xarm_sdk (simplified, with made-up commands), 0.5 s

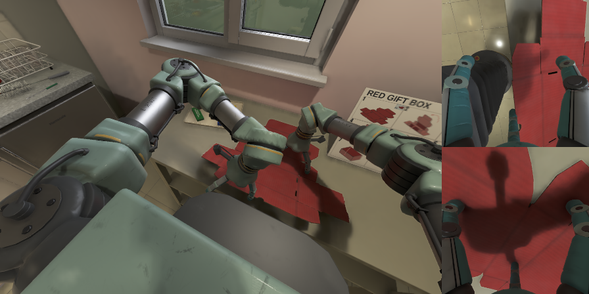R 594 -53 8, 0 0 -100, -100 -1 0, 142, tips 0 -94 139, 81 47 140, -82 46 140. L 317 115 107, 2 28 -96, 91 39 13, 142, tips 0 82 147, 71 -41 147, -68 -46 146. Base. Head 27 52. Camera 89 35 596, 55 29 -78, 46 -89 0
right.set_servo_cartesian([593.8, -52.6, 7.5, 180.0, 0.0, -89.7])
right.set_gripper_position(850)
right.move_thumb(0.0, -93.9, 139.5)
right.move_index(80.9, 46.6, 139.7)
right.move_middle(-81.5, 45.8, 139.8)
left.set_servo_cartesian([317.2, 115.2, 107.4, 172.4, -14.3, 115.2])
left.set_gripper_position(850)
left.move_thumb(0.0, 81.7, 146.8)
left.move_index(71.4, -41.2, 147.0)
left.move_middle(-67.7, -45.6, 146.3)
base.move(0.0, 0.0, 0.0)
head.move(27.5, 51.6)

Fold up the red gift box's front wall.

right.set_servo_cartesian([592.6, -53.1, -2.2, 179.9, -0.1, -89.6])
right.move_thumb(0.0, -87.9, 142.5)
right.move_index(71.9, 40.6, 144.7)
right.move_middle(-74.5, 41.8, 143.8)
left.set_servo_cartesian([391.7, 115.4, 204.9, 171.6, -13.9, 121.4])
left.move_thumb(0.0, 81.5, 146.8)
left.move_index(71.3, -41.2, 147.0)
left.move_middle(-73.6, -36.2, 146.4)
